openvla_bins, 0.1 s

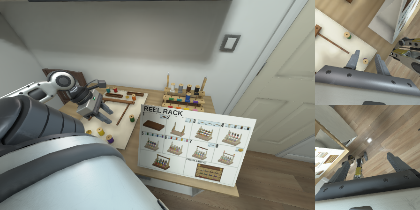R 463 224 183, 0 73 68, 77 44 -47, 110. L -217 52 471, 41 61 68, 19 67 -72, 46. Base. Head 40 43. Camera 552, 0 -73 -68

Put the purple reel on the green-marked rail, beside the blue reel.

128 128 128 128 128 128 255 120 142 135 128 133 131 106 128 128 128 128 128
